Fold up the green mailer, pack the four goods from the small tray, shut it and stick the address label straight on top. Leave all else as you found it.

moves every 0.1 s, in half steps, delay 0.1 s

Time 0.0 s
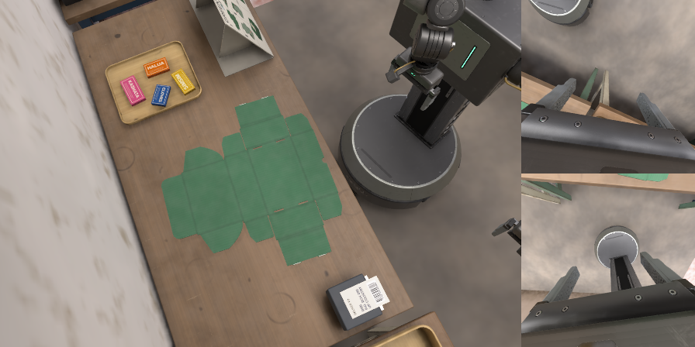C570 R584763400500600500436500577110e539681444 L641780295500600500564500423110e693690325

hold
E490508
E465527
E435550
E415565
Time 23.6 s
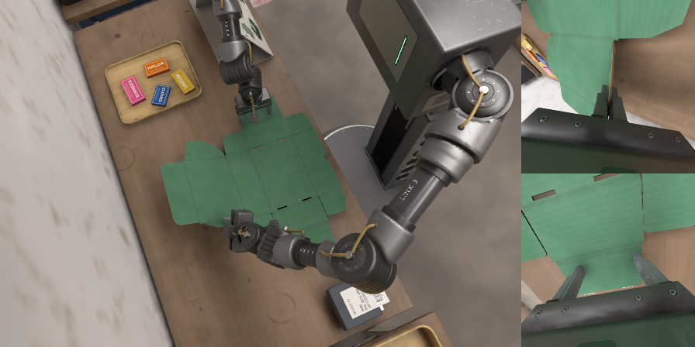C570 R476834424500600500405500468088e462728471 L456810326449574544486543411005e537719280

L552486510487550508504
L554486509483552511500
L552488508481552510500
L549492507479550512504
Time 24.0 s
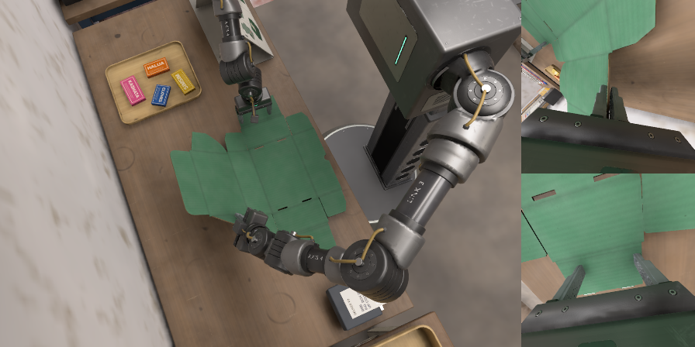C570 R476834424500600500405500468088e462728471 L465805327456573553456535417007e540714276

L545496505474548512500e498468493
L541498504470546513504e503478492
L538500501469544515500e507482492
L536500500469544517500
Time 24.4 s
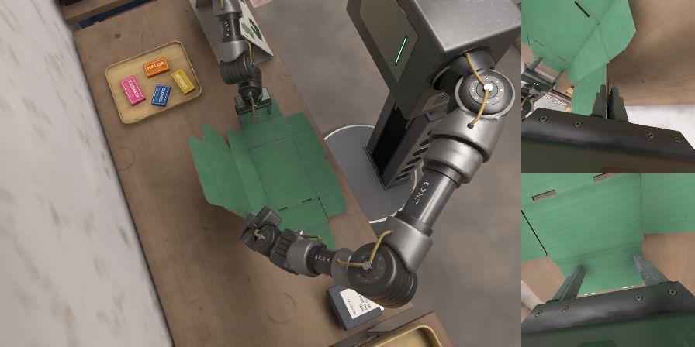C570 R476834424500600500405500468088e462728471 L473803328463576554431516430009e543709273

L535502497468542518500e505478493
L532500499469538523504e517488487
L534500501469532527504
L532500505472530532500
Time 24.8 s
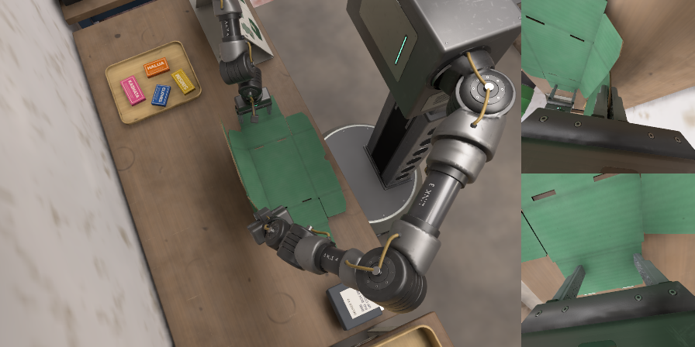C570 R476834424500600500405500468088e462728471 L481802329465580548414493449004e546706271

L533500508473528533504e543514481
L535500510476528532500e547518481
L536504511474528531500
L536506511475528534500
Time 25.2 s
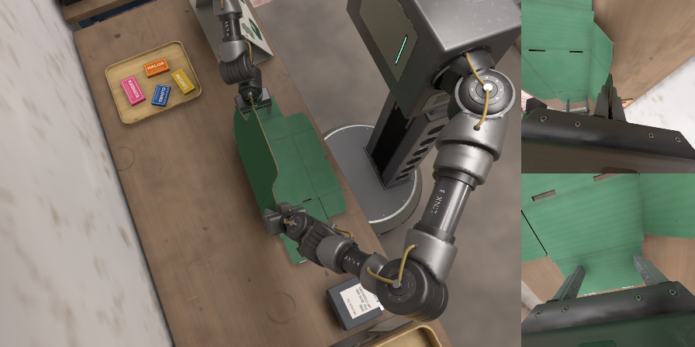C570 R476834424500600500405500468088e462728471 L488801330454577543412464470003e555708266

L538510513475526534500
L539512516477526534500
L540512518479526535500e558544493
L544518524481526536500e563552497
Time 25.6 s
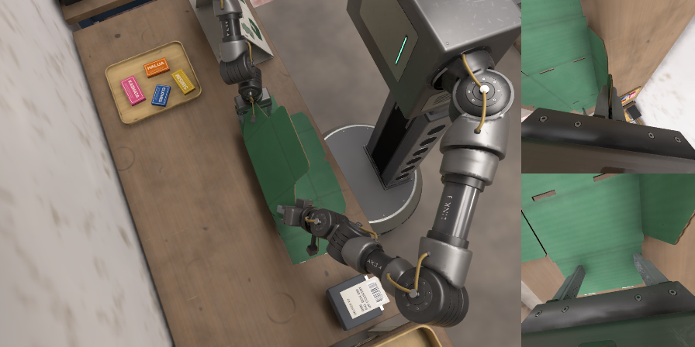C570 R476834424500600500405500468088e462728471 L497802332442571540421439494003e565713264

L550528526485526537500
L554540528486526540500
L555554526485524541500
R499528502 L553568523484518539500
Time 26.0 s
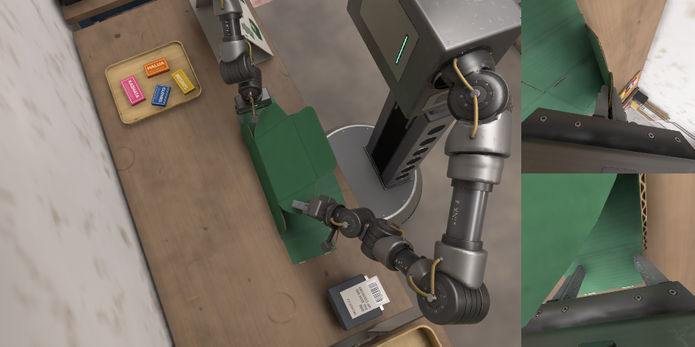C570 R476834424500600500405500468088e462728471 L508806337429557541442419512002e578725264

L548574521484514534500
L529552514488510523500
hold
hold
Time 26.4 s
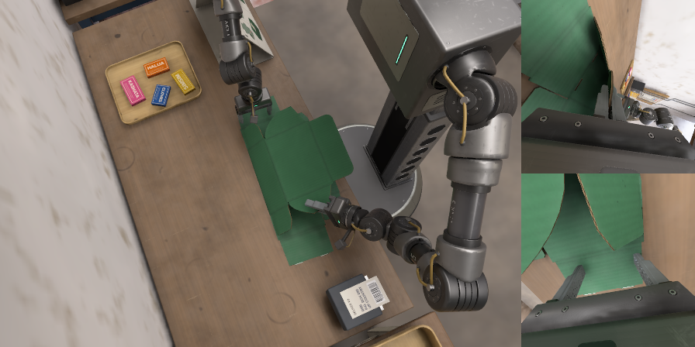C570 R476834423500600500405500470088e462728471 L516815339419541541466409523003e585741271

L502516505
hold
hold
hold
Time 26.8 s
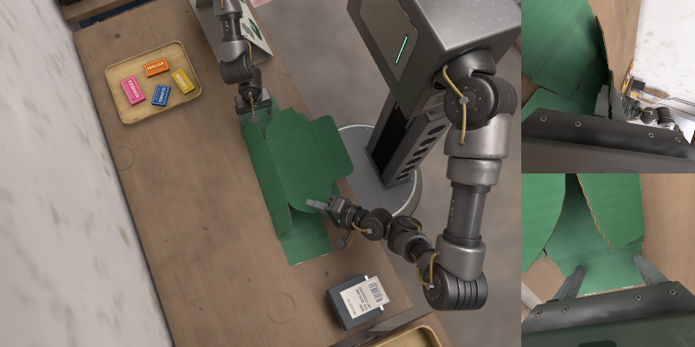C570 R476834423500600500405500470088e462728471 L516815340419541541466409524003e586741271

hold
hold
hold
L482496498507500473500
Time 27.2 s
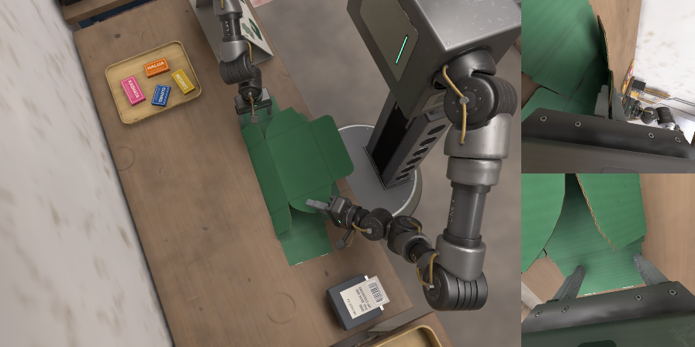C570 R476834423500600500405500470088e462728471 L516815340419542541465409524003e586741271

L465478492516496455500e465432466
L450466486519492447500e452414462
L444462484516488448500e449418471
L444466484515486450500e445426481
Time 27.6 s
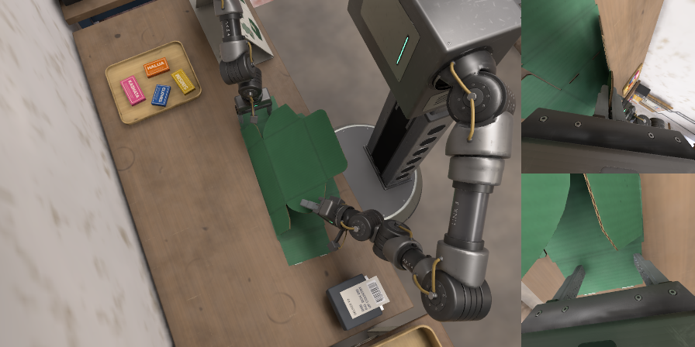C570 R476834423500600500404500471088e462728471 L511809338431556545443419513003e581731266

L446472485515484450500e440434489
L450482486515484452500e435444498
L450488486515484452500
L452490487515482450500
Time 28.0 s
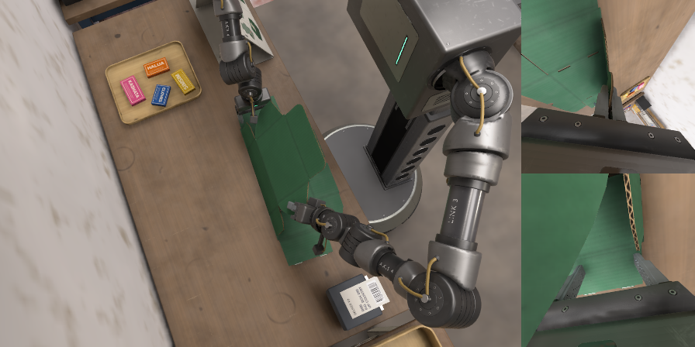C570 R476834423500600500404500471088e462728471 L502803335447570548420440499003e571717263

L451490489514482450500
L453492490512484449500
L453494490512486449500
L457500489512486449500
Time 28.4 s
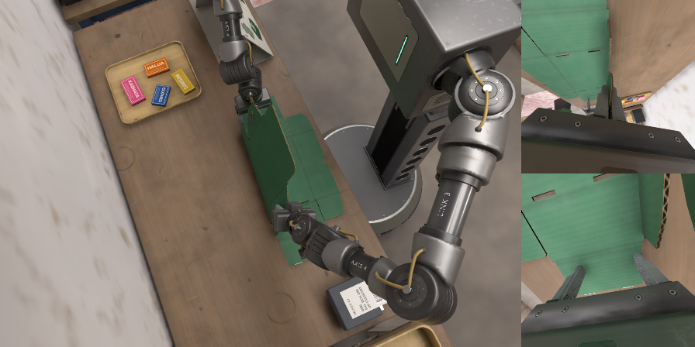C570 R476834423500600500404500471088e462728471 L494800332467578553406470486003e559709265

L459504490512488449500
L461506490510490446500e411486547
L464504494510492446500
L470506496510492446500
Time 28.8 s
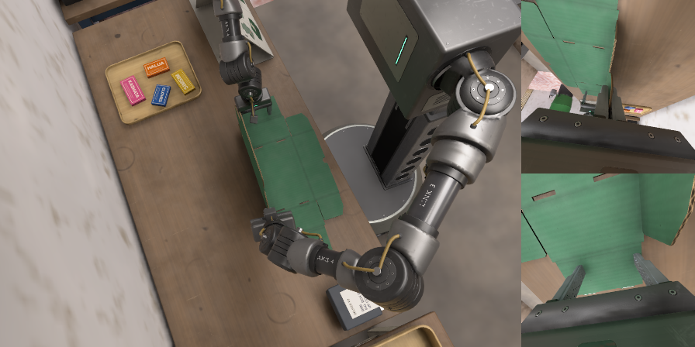C570 R476834423500600500404500471088e462728471 L486800330489579560403503477003e545706271

L477508498510492446500
L485510499512492447500
L489512502515494452500
L492508504509496467500
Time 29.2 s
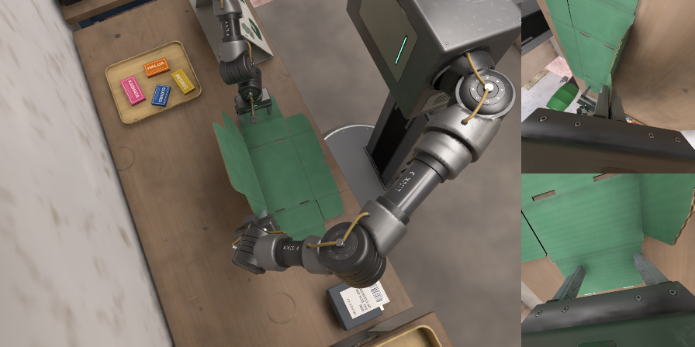C570 R476834423500600500404500471088e462728471 L483801328511573567411537474003e530708283

hold
L497502508502500494500
L498502506503500499500
L494500504500498506500
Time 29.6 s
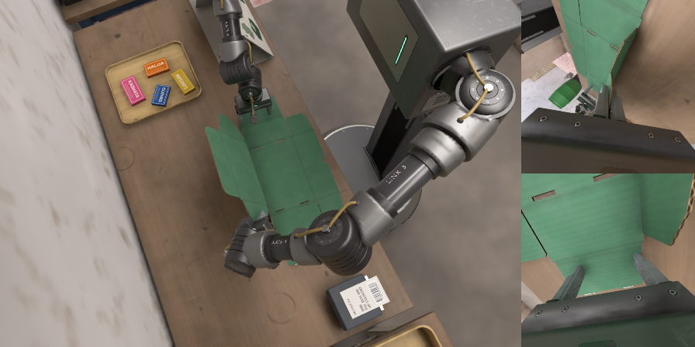C570 R476834423500600500404500470088e462728471 L482801328516570569415545474003e524711289

L488498504498496518500
L484496503497494527500
L483494505500494525540
L485494505502496518540
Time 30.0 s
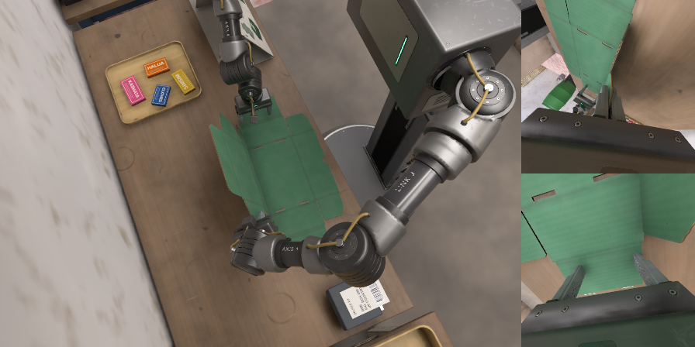C570 R476834423500600500404500470088e462728471 L481801328505575566410532470003e530710283

L488496504504498508540
L492500504504498501537
hold
hold
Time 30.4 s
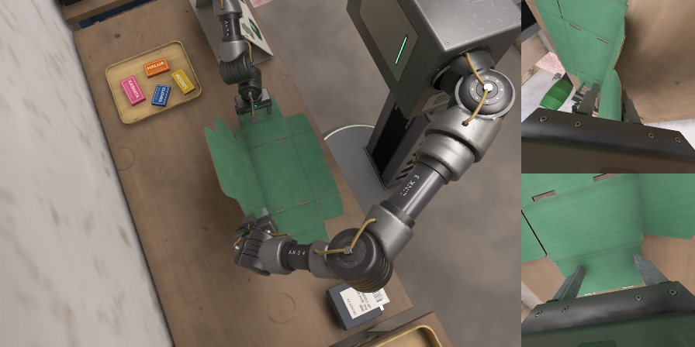C570 R476834423500600500404500470088e462728471 L480800328500575566409527470036e533710280

hold
hold
L496500494
L501484468
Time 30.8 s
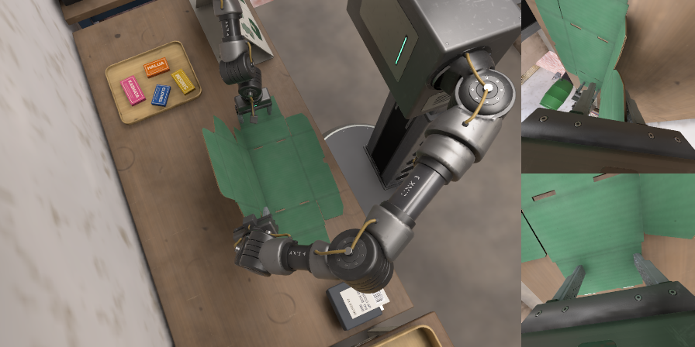C570 R476834423500600500404500470088e462728471 L480800328500574567409527470044e533710280

L506468436
L508458418
L507460420
L501474449
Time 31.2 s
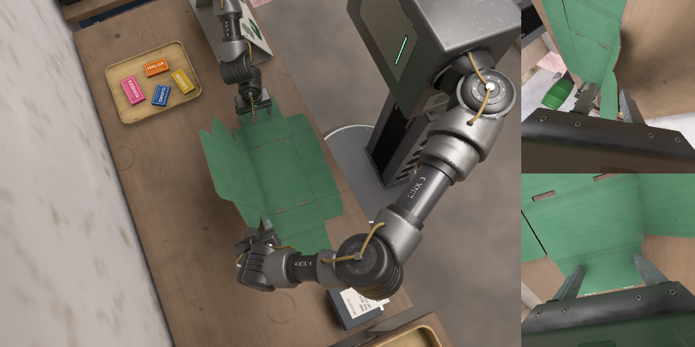C570 R476834423500600500404500470088e462728471 L482793316500574567409527469044e536705277

L496492482
hold
hold
L496502501
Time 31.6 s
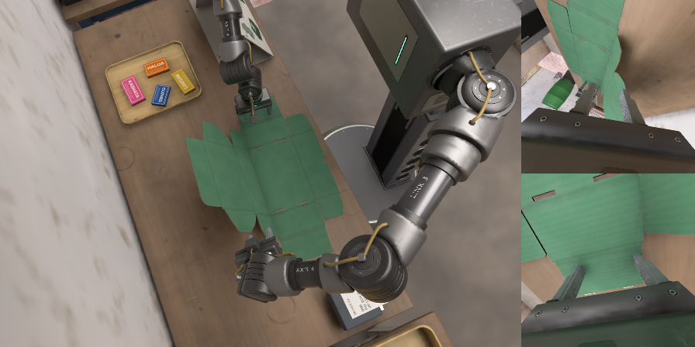C570 R476834423500600500404500470088e462728471 L482791312500574567409527469044e538702275

hold
hold
L492504499
hold
L493504502
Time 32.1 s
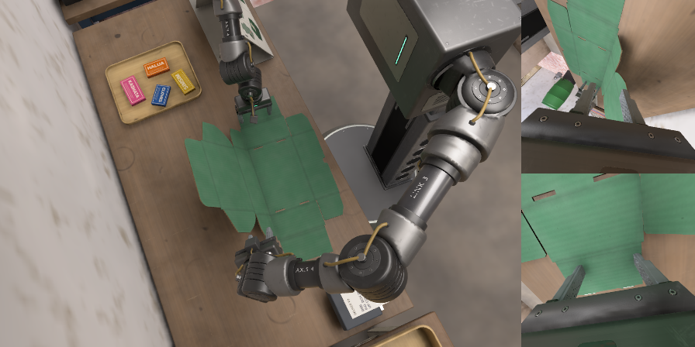C570 R476834423500600500404500470088e462728471 L482791312500574567409527469044e537702276

hold
hold
hold
R503486499500498500500 L532516511489500507517e540490470
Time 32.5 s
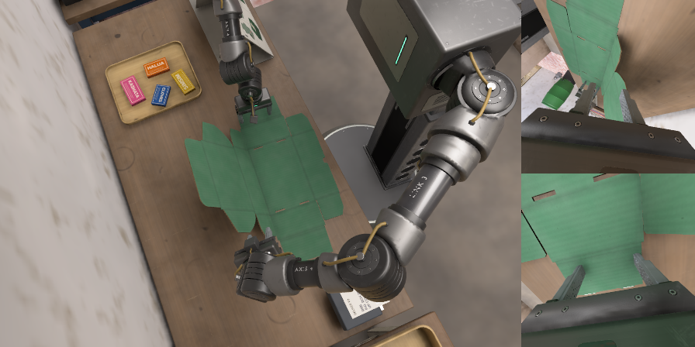C570 R476834423500600500404500470088e462728471 L482791312500574567409527470044e537702276

R508450488500492500500 L570528525478502514500
R530446458500468500500 L594530533472502520500
R553472434500444500516 L597526532471502522500
R554496426501432503500 L598528530474502520500
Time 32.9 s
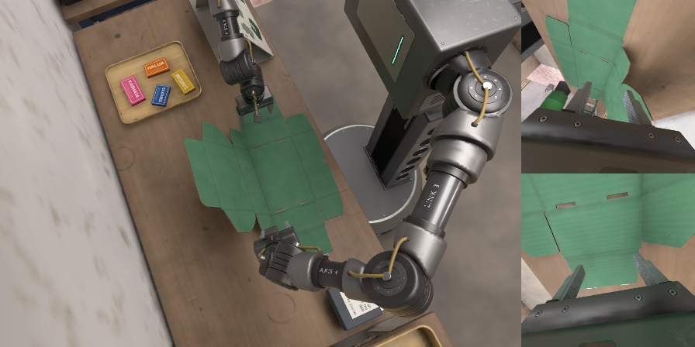C570 R479827418500600500410500457088e461724468 L495796317493583555406514467061e549701268

R536502428501428503500e515494410 L592530533474502520500e564506474
R521504435501428503500e515488416 L589534538472502520500
R512504441501428503500e516486425 L585534543470502519500
R512504441499428502500e518486430 L576536555472502513500
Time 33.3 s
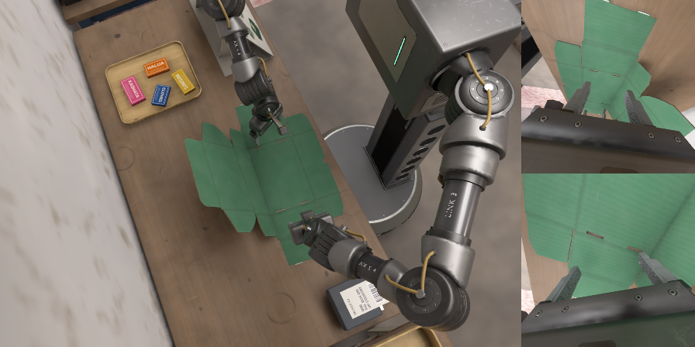C570 R486827404499600501442500419104e464723450 L513802324481590538405494468061e563702262

R513502439501428503500 L564540565472502507500
R511504438501428504500 L545546577475500498500
R509504439501430504500 L527548586480498491500
R507506443499430502500e526502452 L514548592483498488500
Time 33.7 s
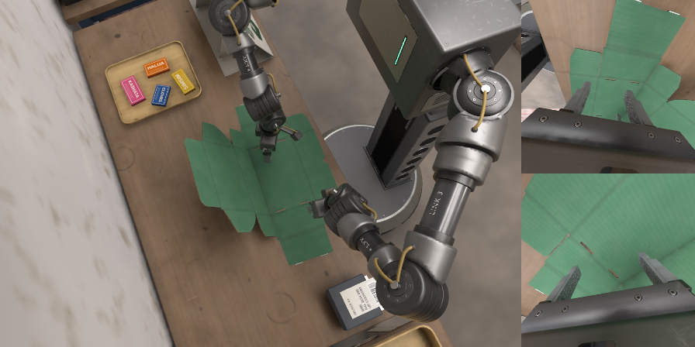C570 R489828392496600500489500401104e468720436 L525811337478595521406485470061e556711266

R509508446499432502500e527518465 L512548593484498486500e370566615
R509524463499452502500e526536481 L510548593481498487500
R505536479499476502500e523540489 L510546593481498487500
R503530492 L510546593483498488500
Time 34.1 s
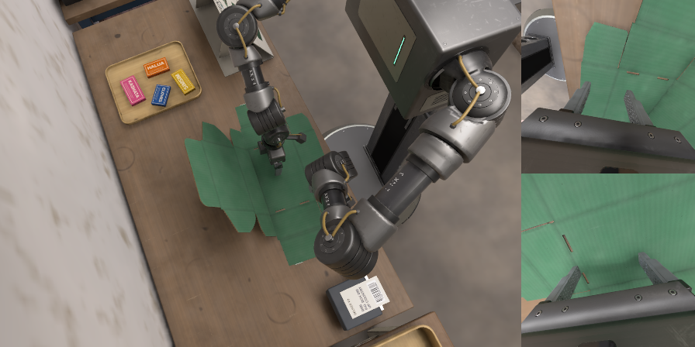C570 R490831382495600499528500404104e473723428 L528820356487599510405490471061e530724289

L509546588483498488500
L506548568486498491500
L506548544491498495500
L504534518
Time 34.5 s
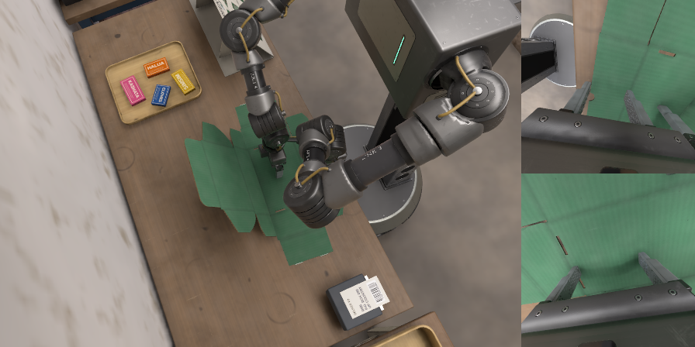C570 R490834382495600498530500405104e475726427 L529829371494600500405494470061e515733318

L502514505498500499500
hold
hold
L500500500
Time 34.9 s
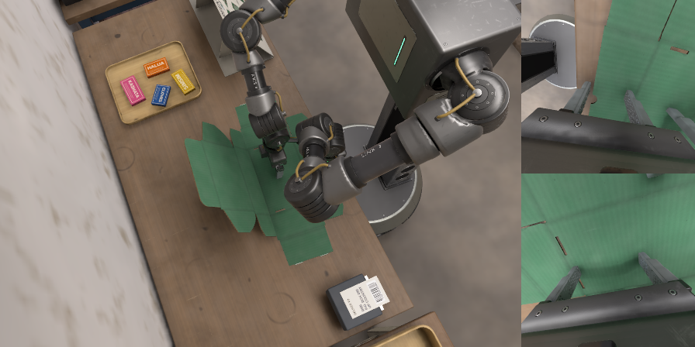C570 R491833381495600498530500405104e475726427 L530833374495600498405495470061e515737322

hold
hold
L503500497
L505498498
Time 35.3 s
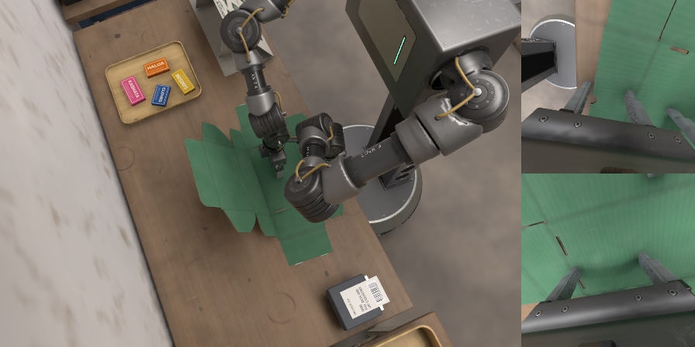C570 R491833382495600498530500405104e475726427 L530833374495600498405495470061e515737322

hold
hold
hold
R500504500
R500510500
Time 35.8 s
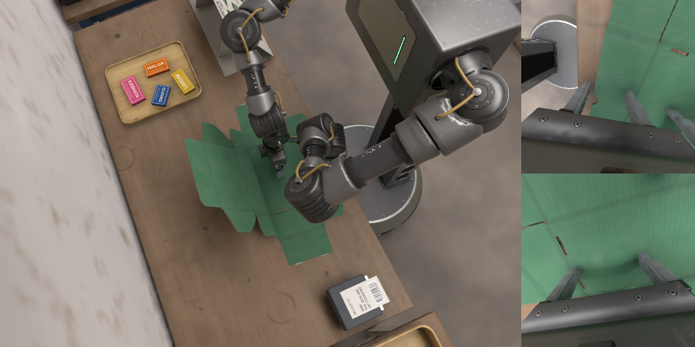C570 R490834382495600498530500404104e475726427 L530833373495600498405495470061e515737322

R500514500
R500518500
R500522500
L498502499
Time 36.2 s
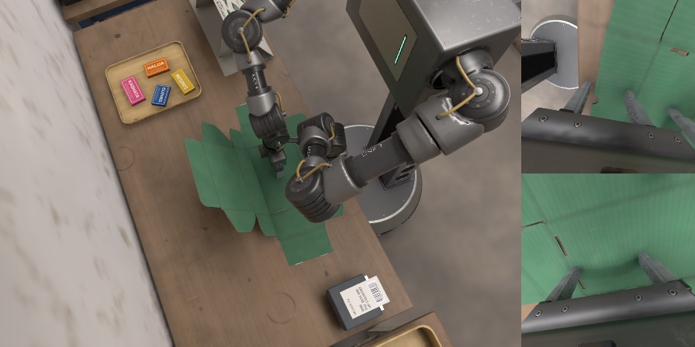C570 R490834382495600498530500404104e476727427 L531833374495600498405494470061e515737322

hold
hold
hold
R502524501 L498502499
R502526501 L502504501
